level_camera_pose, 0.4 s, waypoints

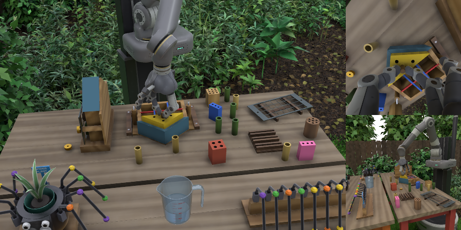R -67 743 1134, -5 100 5, -77 -8 63, 8, tips 0 -18 175, 30 95 176, 0 13 178, -30 95 176. Base. Camera 863, -2 56 83, 100 4 0
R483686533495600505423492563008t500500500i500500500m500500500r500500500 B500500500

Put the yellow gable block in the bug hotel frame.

R483688533495600505422493563000t500513494m500480490
